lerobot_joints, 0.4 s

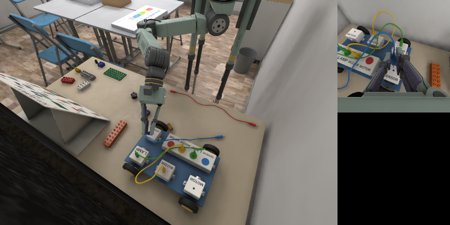R joints 63 85 -80 105 -117 55 31, 894 -48 897, 76 21 -62, 27 -96 0, 11. Torso joints 590. Camera 1122 130 1357, -56 -25 -79, -41 91 0
{"j1.pos": 63.4, "j2.pos": 84.6, "j3.pos": -79.9, "j4.pos": 105.1, "j5.pos": -117.1, "j6.pos": 54.6, "j7.pos": 31.2, "grip.pos": 9, "t1.pos": 590.5}

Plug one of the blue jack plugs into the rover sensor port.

{"j1.pos": 64.0, "j2.pos": 83.1, "j3.pos": -81.3, "j4.pos": 106.0, "j5.pos": -119.0, "j6.pos": 53.8, "j7.pos": 31.8, "grip.pos": 7, "t1.pos": 590.5}
